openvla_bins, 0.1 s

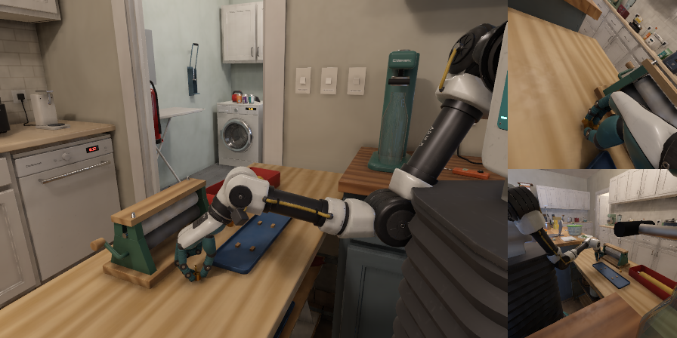R -125 231 709, 1 95 30, -98 6 -17, 10, tips 15 35 124, 24 60 125, 6 59 125, -10 40 62, -21 40 56. Base. Camera 1243, 0 -96 -29

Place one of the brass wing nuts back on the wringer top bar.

128 124 127 128 128 128 0 128 128 128 128 128 128 128 128 128 128 128 127 128 128 128 128 128 128
